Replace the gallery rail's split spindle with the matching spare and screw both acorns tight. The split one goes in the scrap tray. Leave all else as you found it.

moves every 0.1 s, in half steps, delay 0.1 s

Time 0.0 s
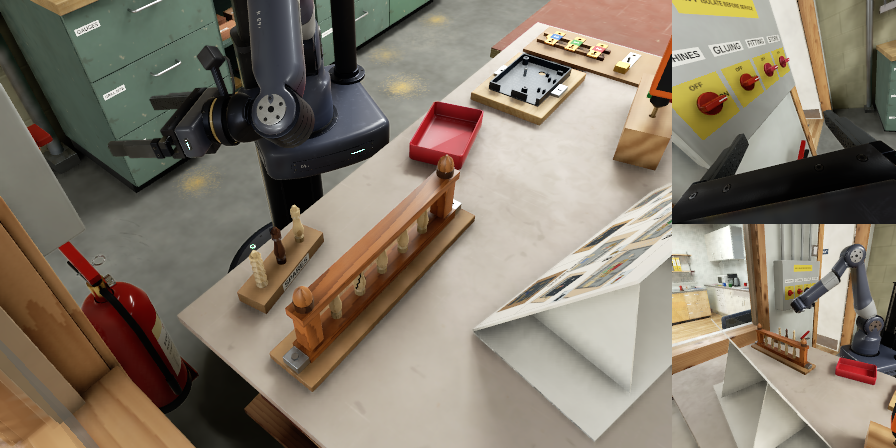C547 R417614412403515521522505597110e469548463

hold
R505498496489502499500
R511494488472504495493
R520494478455508493500
R527496470441512492496
R533500464434516490500
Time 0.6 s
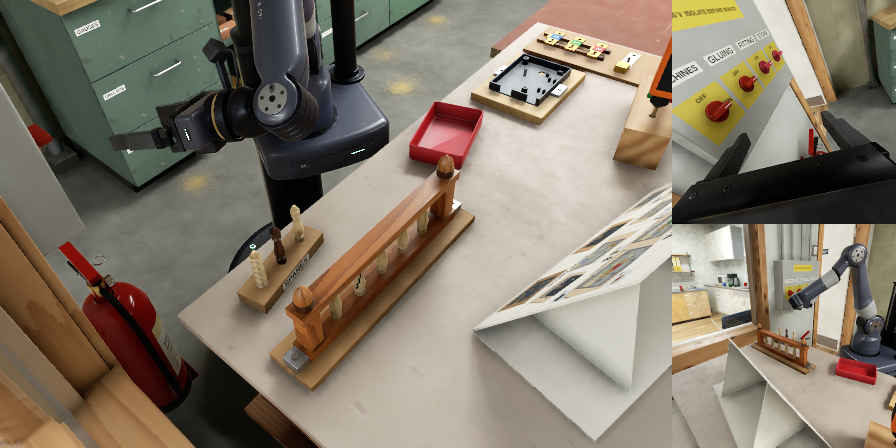C547 R421613407406526521529534589099e469548464

R534502463433520489495
R533504464433524489500
R533504464434526490496
R534504463436528489500
R534504463437532488496
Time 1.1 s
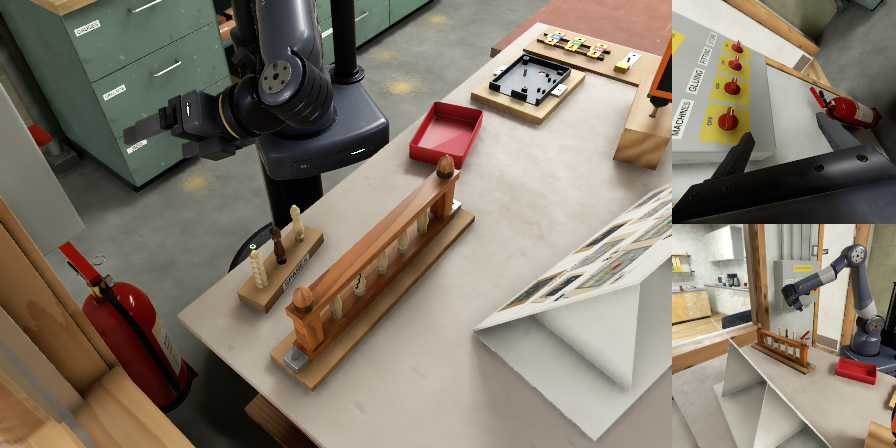C547 R431614397414548518551575543090e471548462

R534504463440534488500
R534504463442536487495
R534504463442538487500
R534502463444542487496
R534502463447544487500
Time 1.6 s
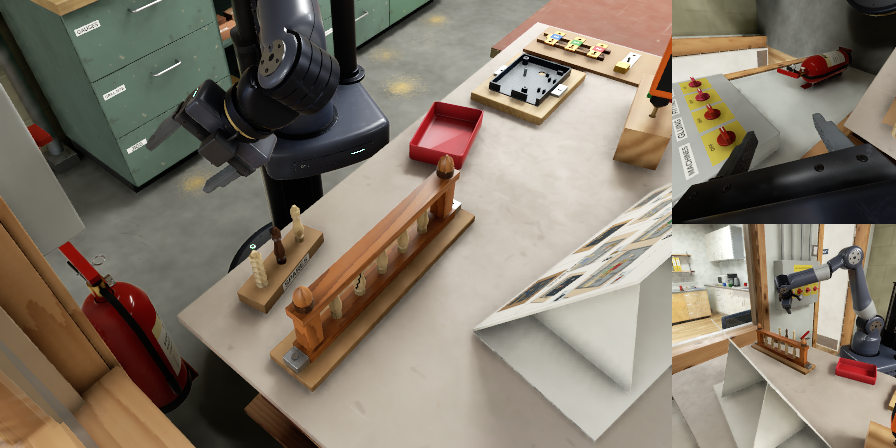C547 R441615387427567515564574479077e472550458

R536504462447546484495
R536504465450548484500
R536502465453550485496
R537502463455554483500
R536502465459554482496
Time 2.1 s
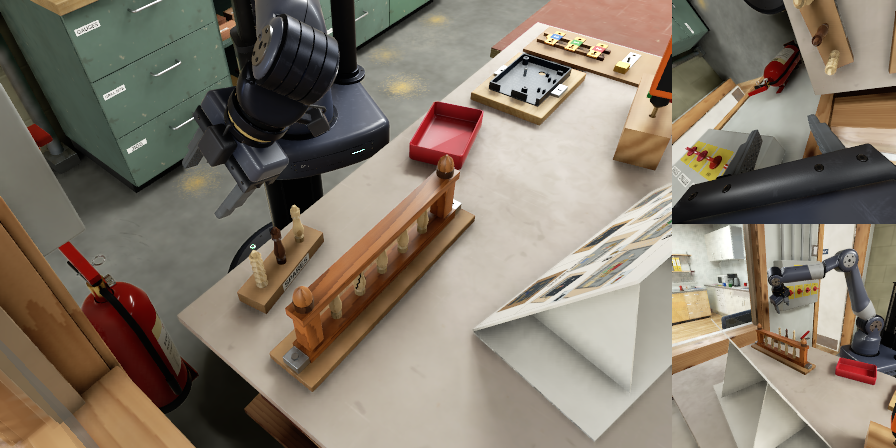C547 R450616377443581512551546427068e472553454

R534502463462556483500
R537502463463558481495
R537500463466560482500
R536500465469560482496
R536502465470562480500
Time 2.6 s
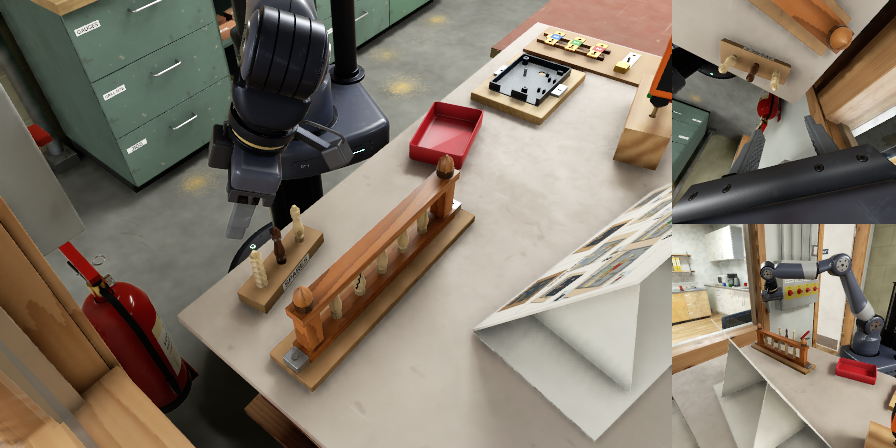C547 R462617365465593507500508400055e472558445

R537502463473564481495
R537500463478564480500
R537500463481564477496
R537502463483566477500
R537504463486564478500
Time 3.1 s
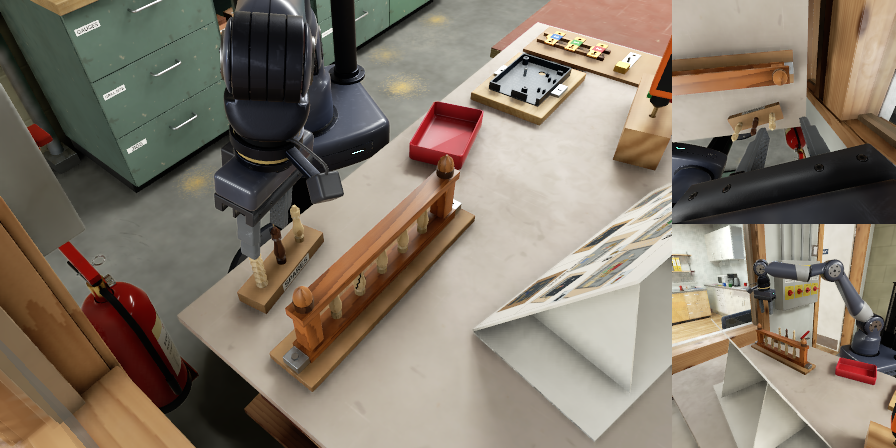C547 R472617355487599503442495419046e472565438

R531504469489556481500
R520506480493540485500
R511506491497524490500
R505502496499512496500
hold
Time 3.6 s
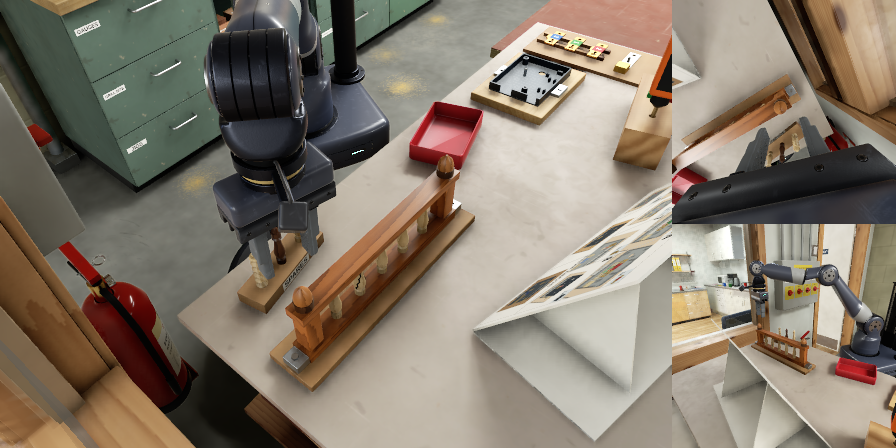C547 R478619349500600500417500444046e471568434

hold
R500498503
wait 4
R498498504
hold
R498496504
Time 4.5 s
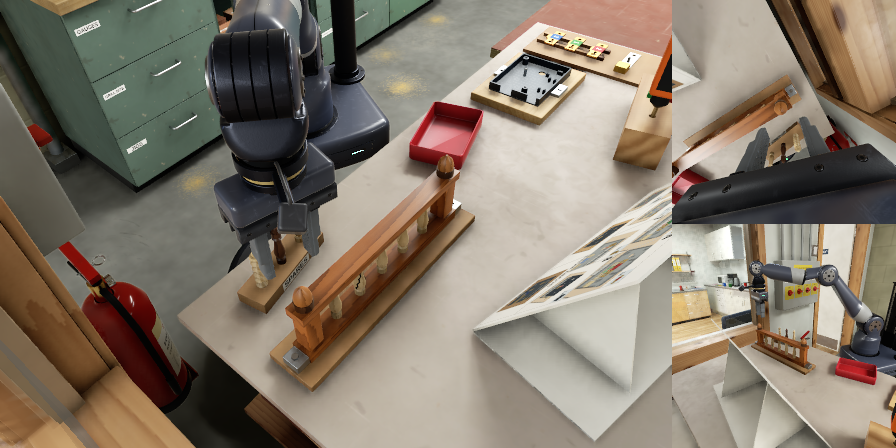C547 R478619349499600500417499444046e471568434

hold
hold
R498502501499500498497
R503518497500502497500
R509536492502502499495
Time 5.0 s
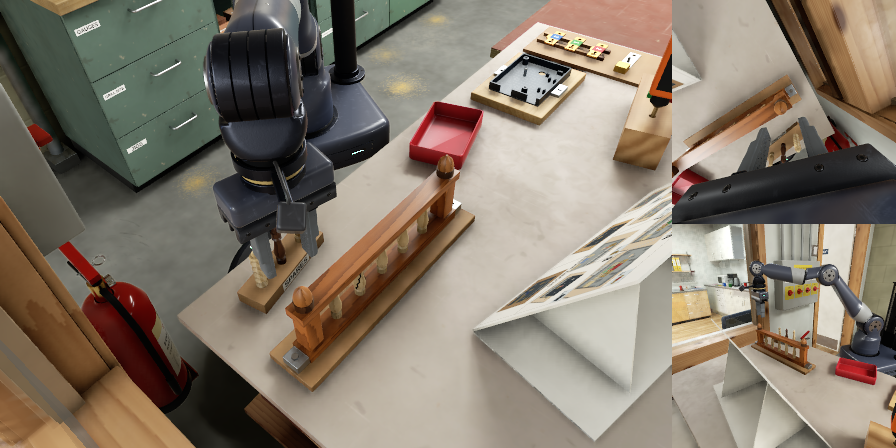C547 R478620349500600500417500444043e471568434

R511552488
R508558491500500500496
R503550497
R501540502
R500526503
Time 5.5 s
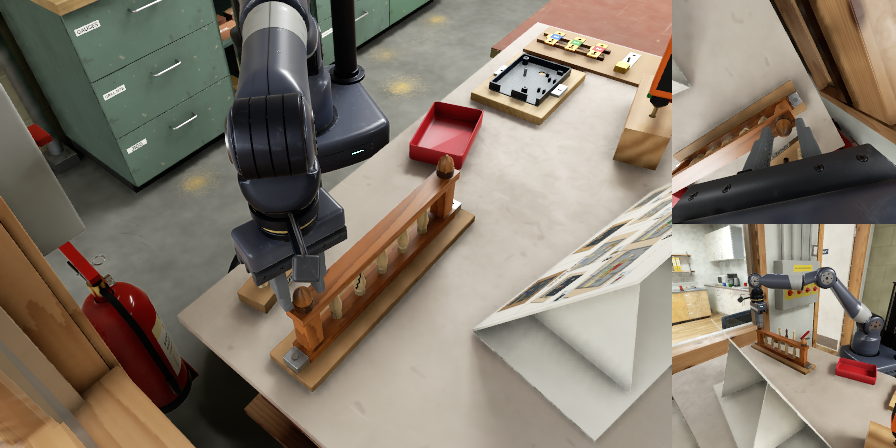C547 R480634347500600501417501444034e472571431

R498512501
hold
R498500501
R498498501500500500466
R500498503
hold
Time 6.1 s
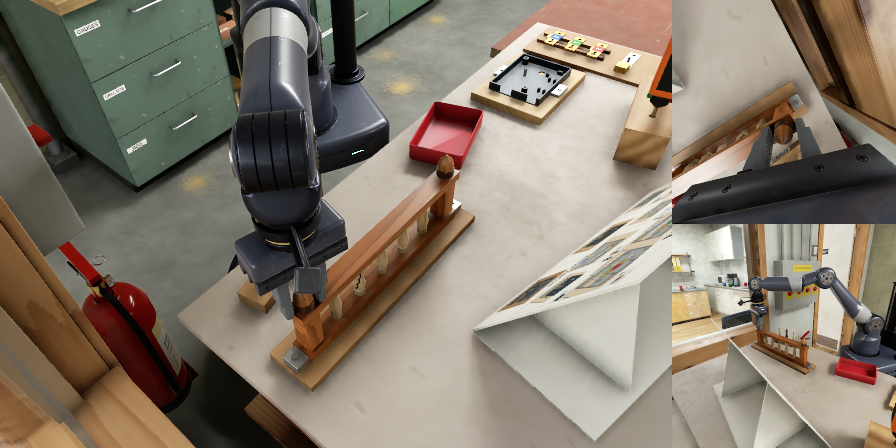C547 R480636347500600501417501444034e472571431

hold
hold
hold
hold
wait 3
R498498501500452500500
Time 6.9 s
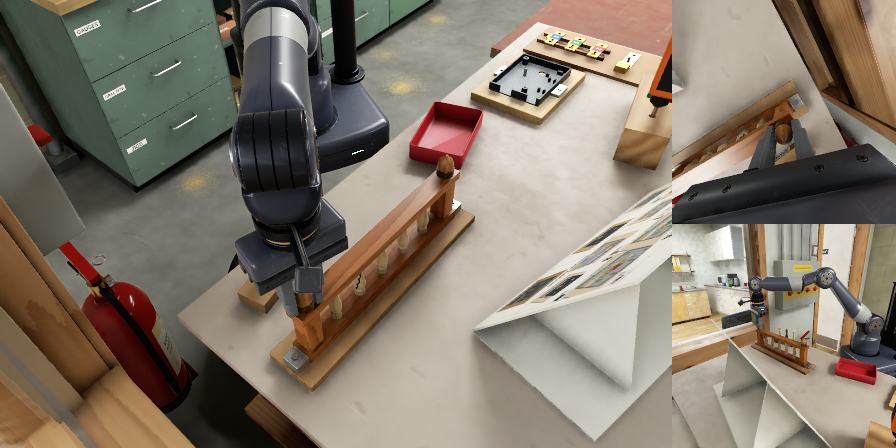C547 R480636347500600501417501444024e472571431

R498498501500406500500
R498498501500388500500
R498498501500388500500
R498498501500388500500
R498498501500386500500
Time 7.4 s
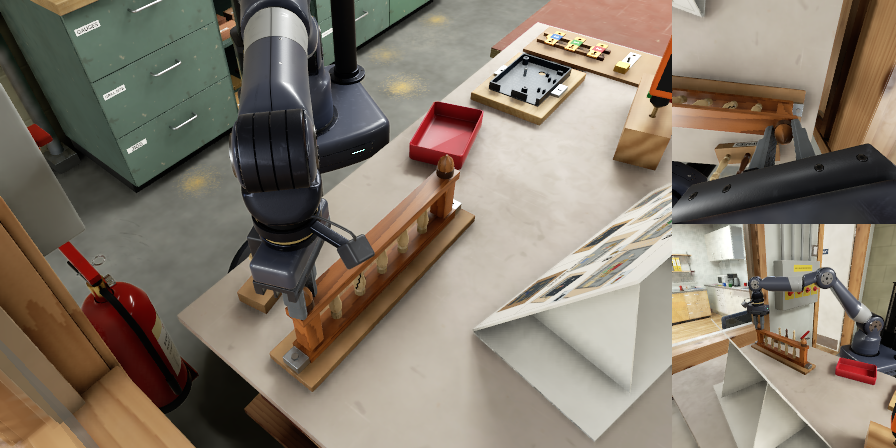C547 R480636347500600501490501400024e472571431

R498498501500388500500
R498498501500388500500
R498498501500388500500
R498498501500386500500
R498498501500386500500
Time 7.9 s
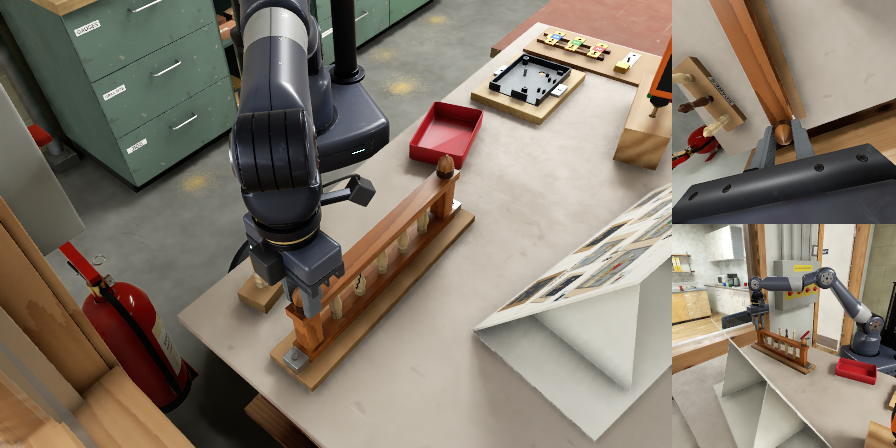C547 R480636347500600501583500444024e472571431

R498498501500386500500
R498498501500388500500
R498498501500386500500
R498498501500386500500
R498498501500386500500
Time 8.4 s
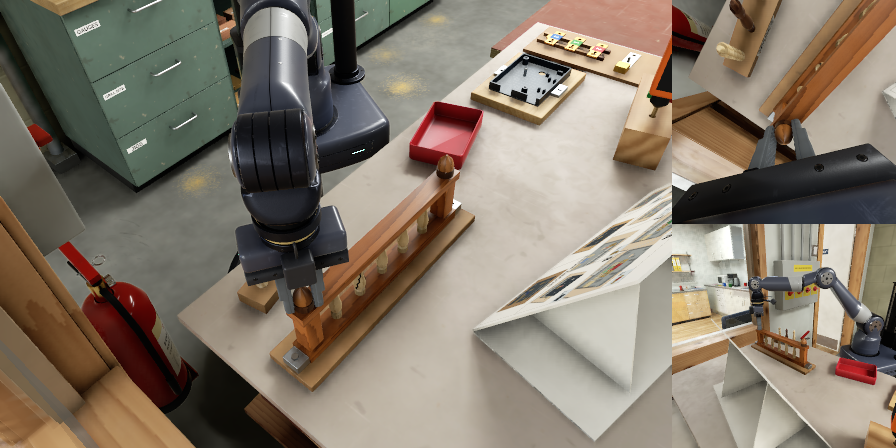C547 R480636347501600501589499546024e472571431

R498498501500388500500
R498498501500388500500
R498498501500388500500
R498498501500388500500
R498498501500386500500
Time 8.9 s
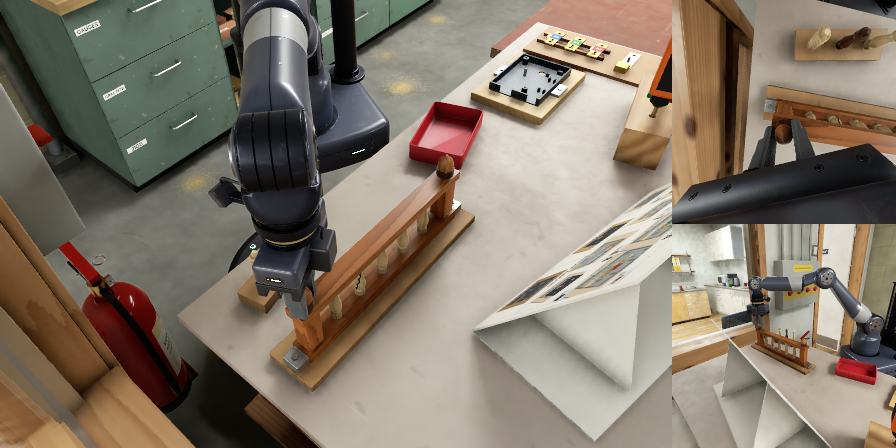C547 R480636347500600501502499600024e472571431

R498498501500388500500
R498498501500388500500
R498498501500388500500
R498498501500386500500
R498498501500396500500
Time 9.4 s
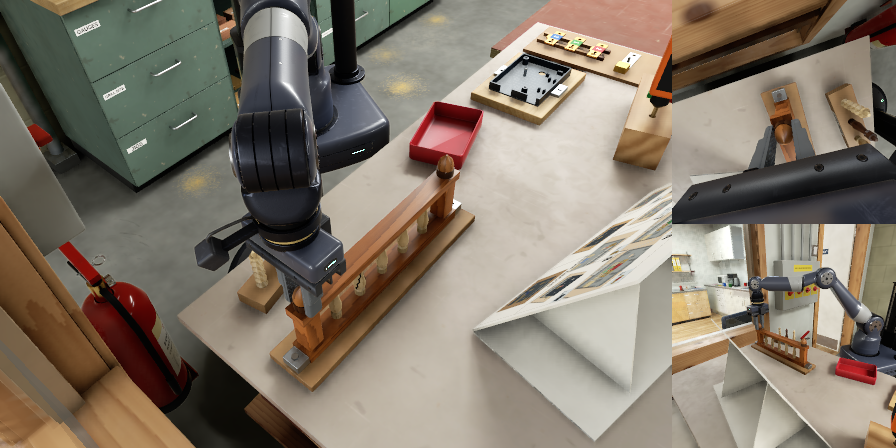C547 R480636347500600501419500559024e472571431

R498498501500434500500
hold
R498498501500496500500
hold
hold
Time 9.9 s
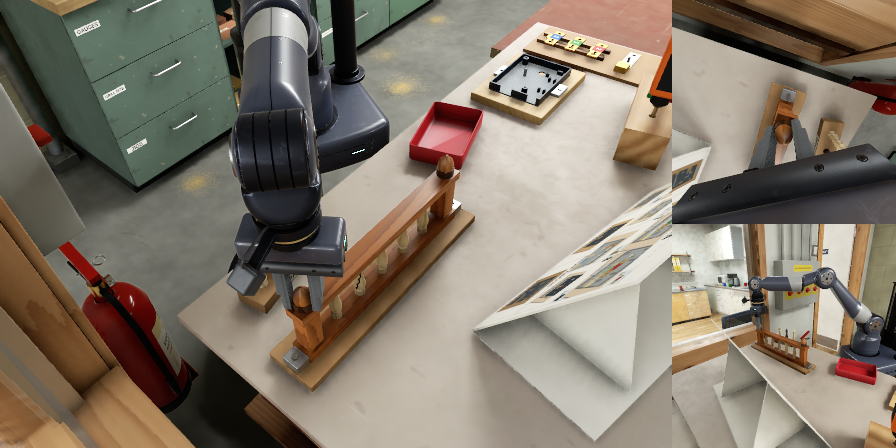C547 R480636347500600501401500511024e472571431

R498498501500502500510
R498498501500502500509
hold
hold
R500498503500508500500
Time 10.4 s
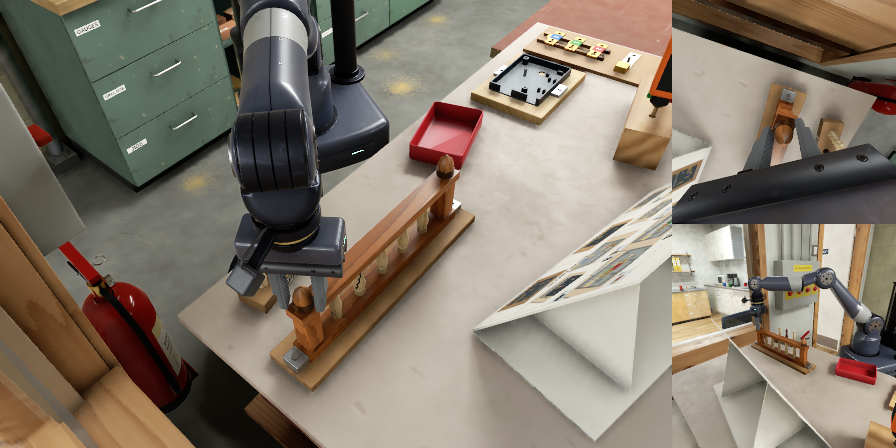C547 R480636347500600501401500512033e472571431

R500498503500548500500
R500498503500590500500
R500498503500608500500
R500498503500612500500
R500498503500612500500
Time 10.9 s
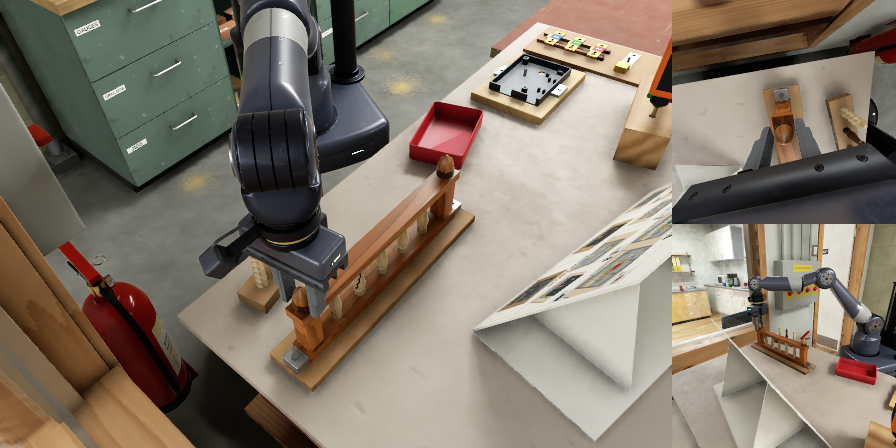C547 R480636347500600501430499571033e472571431

R500498503500614500500
R498498501500612500500
R498498501500612500500
R498498501500614500500
R500498503500612500500
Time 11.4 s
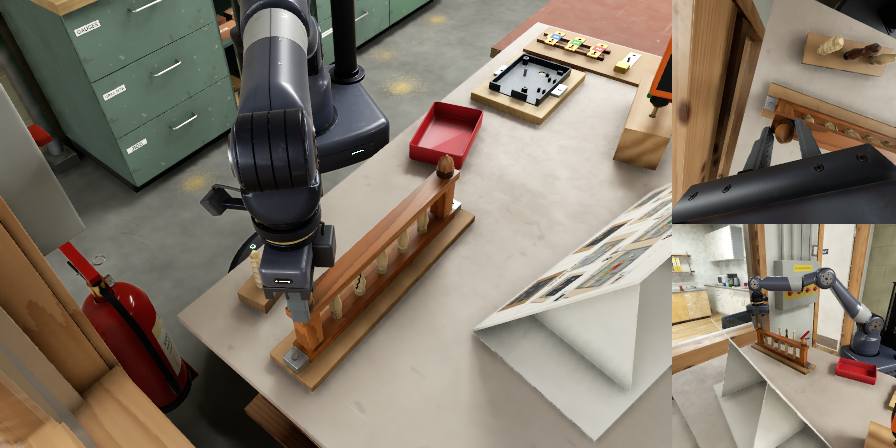C547 R480636347501600501529499596033e472571431

R500498503500612500500
R500498503500612500500
R498498501500612500500
R498498501500612500500
R498500504500614500500
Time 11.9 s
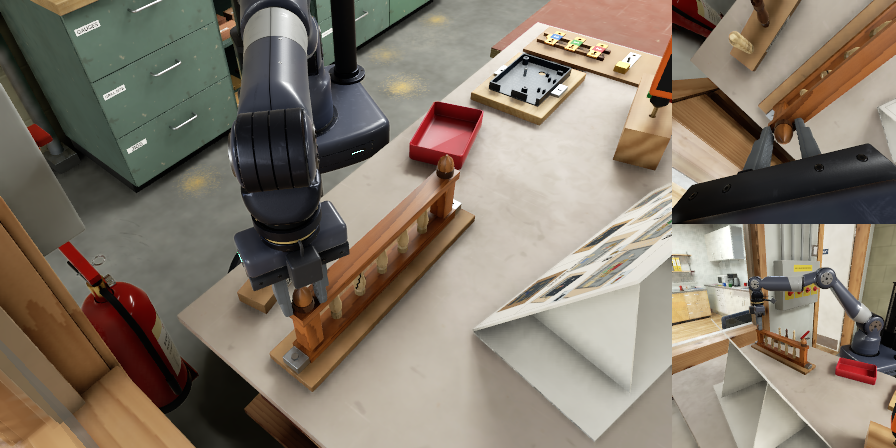C547 R480636347501600501595499532033e472571431

R498500504500614500500
R500498503500612500500
R498498501500614500500
R498498501500612500500
R498498501500614500500
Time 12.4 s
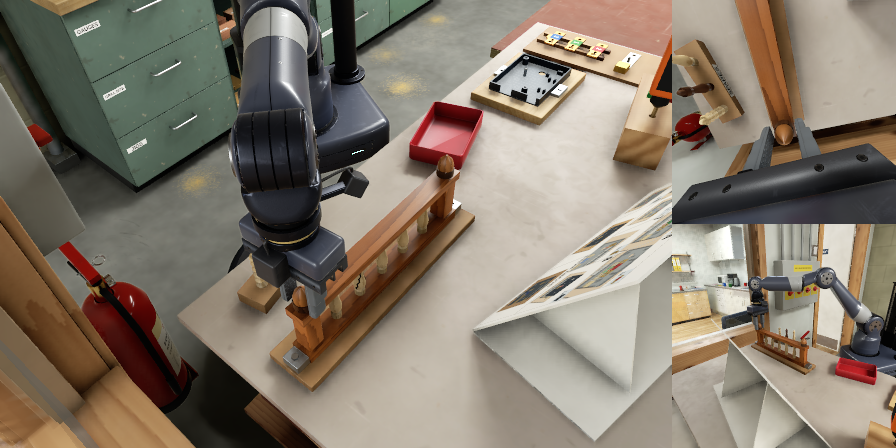C547 R480636347500600501565500424033e472571431

R500498503500614500500
R500498503500606500467
R500498503500564500500
R500498503500522500500
R500498503500504500500
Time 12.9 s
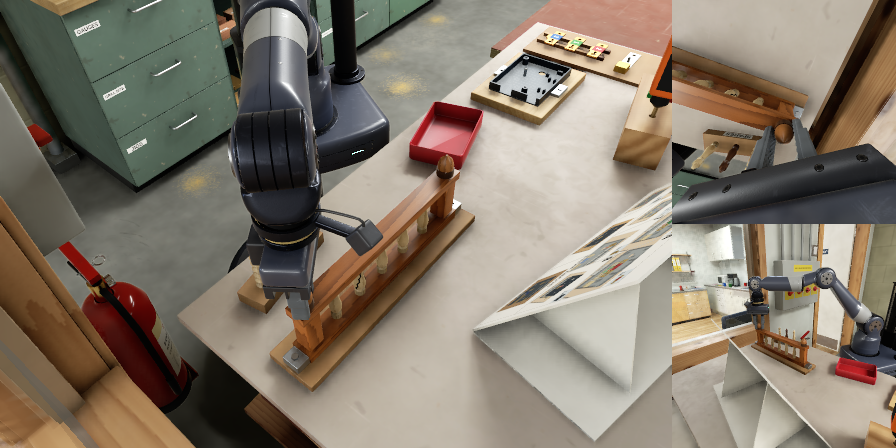C547 R480636347500600501489501401025e472571431

R500498503500492500500
R500498503500452500500
R500498503500410500500
R500498503500392500500
R500498503500386500500
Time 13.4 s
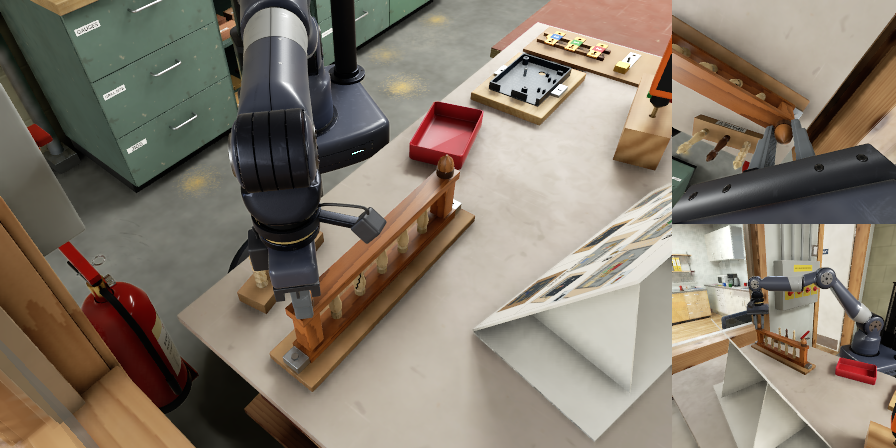C547 R480636347500600501533501406024e472571431

R500498503499386498500
R500498503499388498500
R500498503500388500500
R500498503500388500500
R500498503500388500500
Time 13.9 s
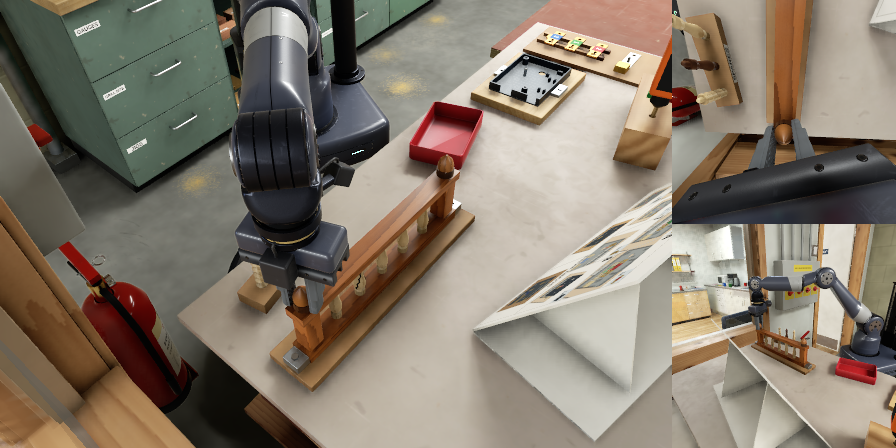C547 R480636347500600501596500474024e472571431

R500498503500386500500
R500498503500388500500
R500498503500388500500
R500498503500386500500
R500498503500388500500
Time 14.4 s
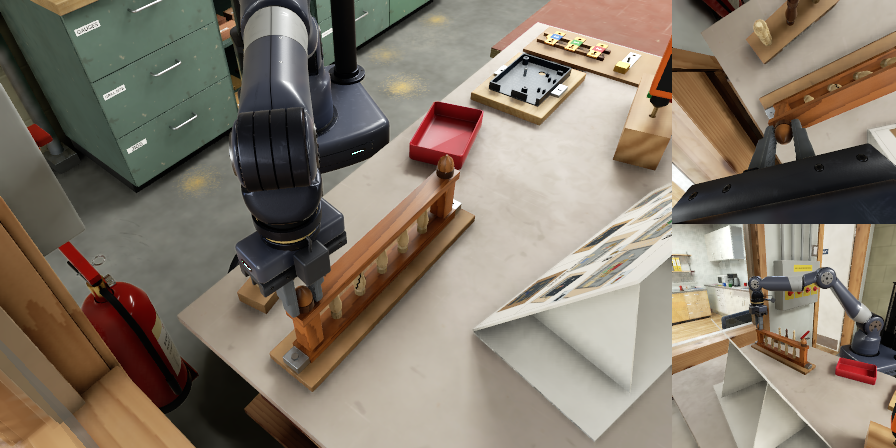C547 R480636347500600501561499579024e472571431

R500498503500386500500
R500498503500386500500
R500498503500388500500
R500498503500388500500
R500498503500386500500
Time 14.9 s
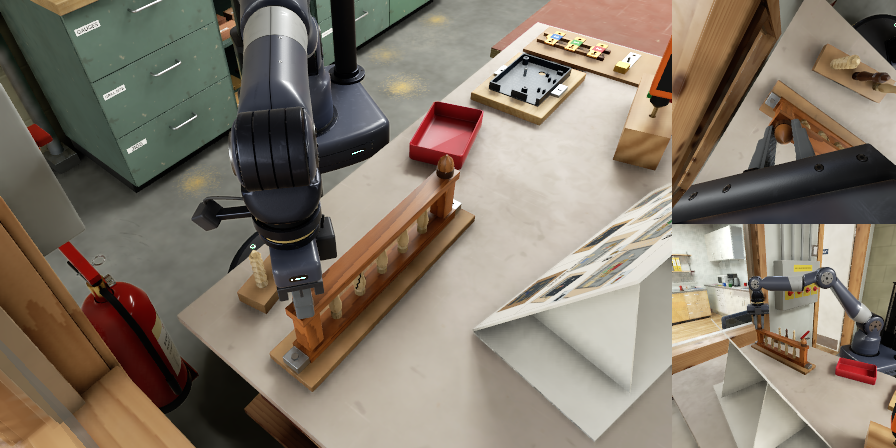C547 R480636347500600500471500596024e472571431

R500498503500388500500
R498498501500386500500
R498498501500394500500
R500498503500434500500
R500498503500478500500
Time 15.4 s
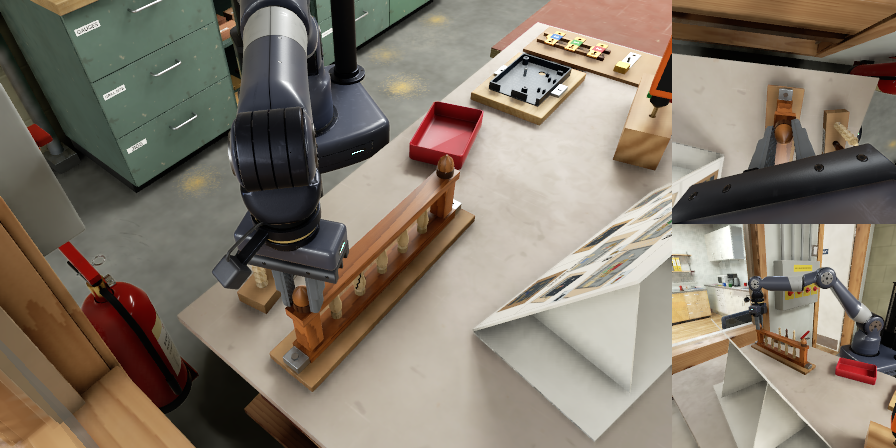C547 R480636347501600501401500516024e472571431

R500498503500496500500
hold
R500498503500500500510
R500498503500500500509
hold
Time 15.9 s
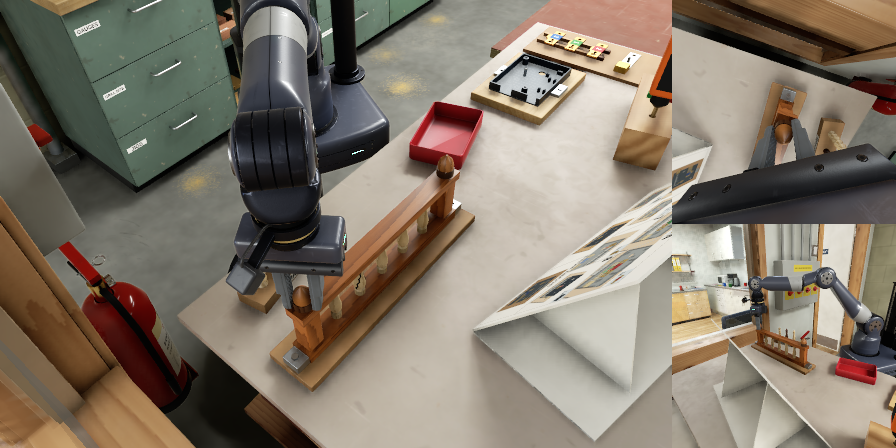C547 R480636347501600501401501512030e472571431

R498498501
R498498501500508500500
R498500501500548500500
R498498501500590500500
R500498503500608500500
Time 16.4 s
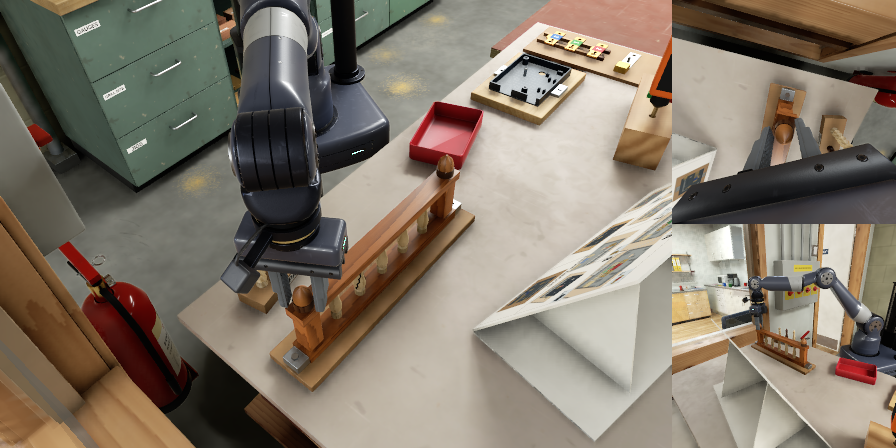C547 R480636347501600501407500536033e472571431

R500498503500614500500
R500498503500612500500
R498498501500612500500
R498498501500612500500
R500498503500614500500
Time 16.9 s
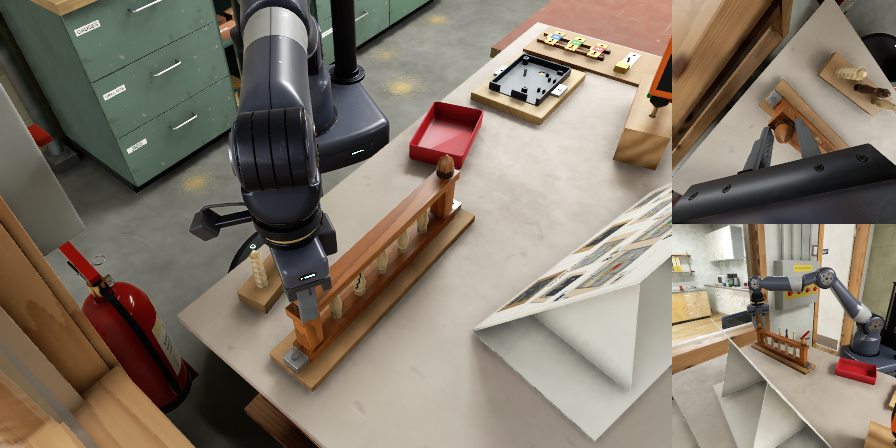C547 R480636347501600501486499599033e472571431

R500498503500614500500
R500498503500614500500
R497498503500612500500
R498498501500612500500
R500498503500612500500
